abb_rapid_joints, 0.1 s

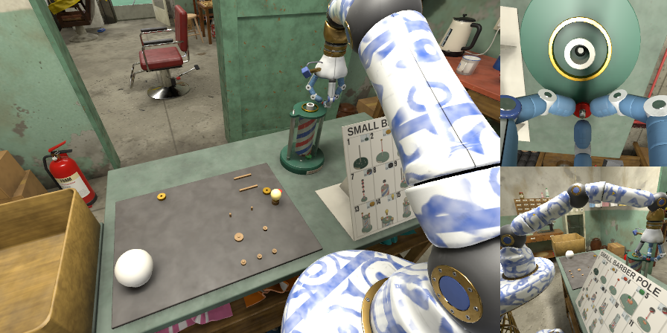R joints 24 58 -29 51 24 77 -8, 559 -364 210, -1 -1 -100, 78 -63 0, 18, tips 0 -18 133, 14 8 132, -16 8 132. Torso joints 590. Base. Camera 113 249 589, 61 -44 -66, -59 -80 -1
MoveAbsJ [24.0,57.5,-29.0,50.6,24.3,76.7,-7.6], vmax, fine, tool0;
g_MoveTo 18.5;
Set_thumb [0.0,-17.8,132.6];
Set_index [14.2,7.8,132.3];
Set_middle [-15.8,8.0,132.4];
Set_torso [589.9];
Set_base [0.0,0.0,0.0];

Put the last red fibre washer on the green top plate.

MoveAbsJ [24.4,56.8,-28.8,49.0,23.8,78.8,-8.6], vmax, fine, tool0;
g_MoveTo 27.3;
Set_thumb [0.0,-22.3,132.5];
Set_index [18.4,10.7,132.3];
Set_middle [-18.8,10.9,132.3];
Set_base [0.0,0.2,0.0];
